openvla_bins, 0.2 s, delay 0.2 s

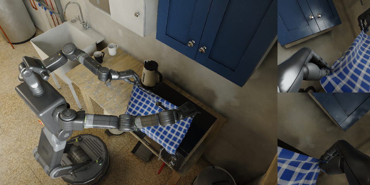R 283 114 1129, 43 39 82, 71 -70 -4, 0, tips 14 40 124, 21 50 126, 4 49 126, -13 47 122, -27 86 110. L -8 -57 1296, 66 54 52, -74 56 37, 0, tips 18 -40 126, 24 -53 127, 4 -49 125, -12 -47 122, -28 -49 109. Camera 2261, 0 -61 -80

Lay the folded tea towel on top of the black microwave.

137 127 144 129 128 128 0 128 128 128 128 128 128 128 128 128 128 128 128 128 128 128 135 127 141 128 129 130 0 128 128 128 128 128 128 128 128 128 128 128 128 128 128 128
